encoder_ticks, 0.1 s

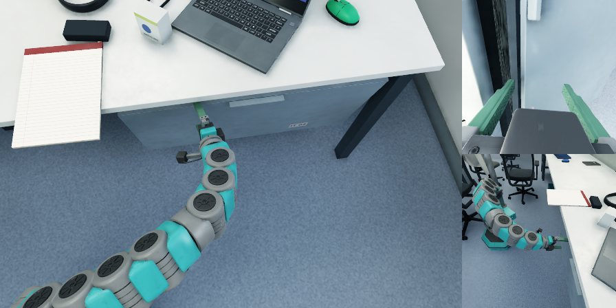R joints -22 13 28 14 27 20 0, 786 99 627, 50 76 -42, -31 -30 -90, 80. Torso joints 171. Camera 450 -268 1514, 31 23 -92, 59 -80 0
1793,2193,2370,2209,2360,2271,2052,80,171

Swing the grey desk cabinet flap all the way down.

1762,2203,2372,2200,2384,2269,2048,80,171
